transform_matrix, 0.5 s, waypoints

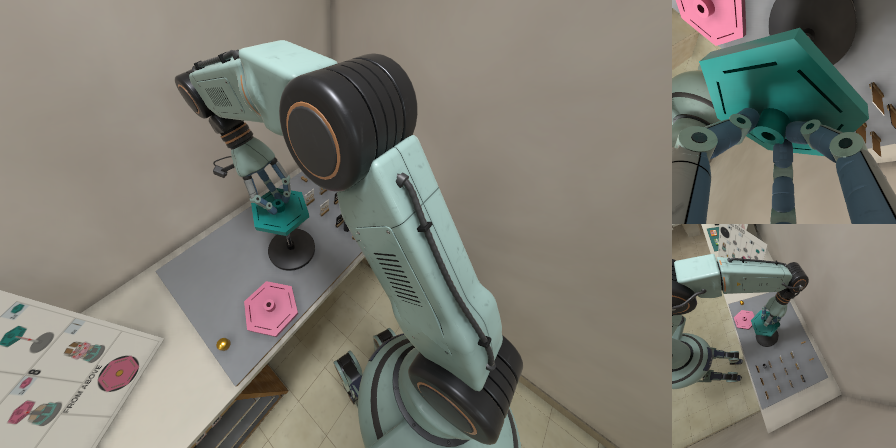R 437 123 1088, -41 -23 -88, 56 -83 -4, 20, tips 0 -34 152, 9 4 146, -9 4 147. Base. Camera 39 176 1498, 52 -27 -81, -46 -89 0
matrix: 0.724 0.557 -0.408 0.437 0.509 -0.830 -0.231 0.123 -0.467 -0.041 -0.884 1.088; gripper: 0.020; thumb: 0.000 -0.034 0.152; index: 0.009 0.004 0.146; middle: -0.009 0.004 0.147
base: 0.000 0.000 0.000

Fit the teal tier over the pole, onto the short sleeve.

matrix: 0.724 0.556 -0.408 0.437 0.508 -0.830 -0.230 0.123 -0.466 -0.041 -0.884 0.987; gripper: 0.005; thumb: 0.000 -0.030 0.151; middle: -0.008 0.001 0.146
